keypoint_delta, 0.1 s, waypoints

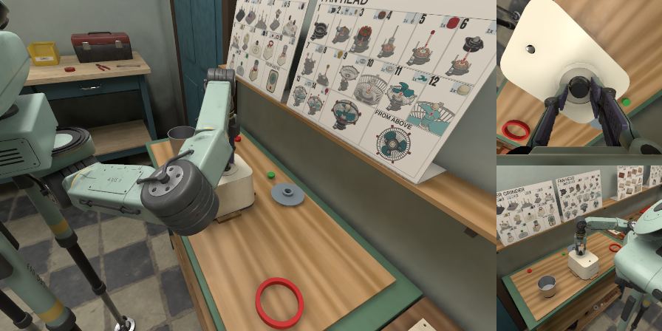R -62 446 643, 0 100 0, 36 0 93, 38. Base. Camera 615, 2 58 81, 100 -3 0

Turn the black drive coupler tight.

R500500500517501497483501504 B500501500
